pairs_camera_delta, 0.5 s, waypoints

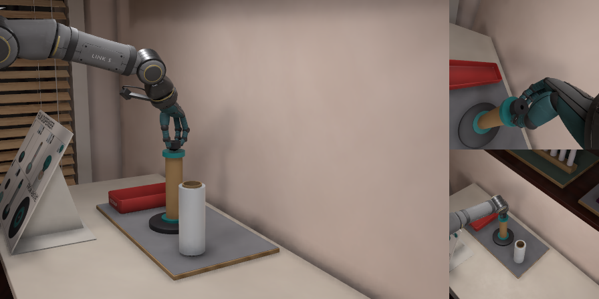R -126 -18 1219, -1 98 20, 49 -17 85, 28, tips 12 19 104, 18 60 105, 3 59 104. Base. Camera 1241, 1 -98 -22

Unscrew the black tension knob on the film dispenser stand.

position x=+0 y=-1 z=+0 rotation rx=+1.1 ry=-13.3 rz=-2.7 grip=+4 thumb thumb_x=+0 thumb_y=-1 thumb_z=+0 index index_x=+0 index_y=+1 index_z=+0 middle middle_x=+0 middle_y=+3 middle_z=+0 | base forward=+0 left=+0 turn_left=+0.0
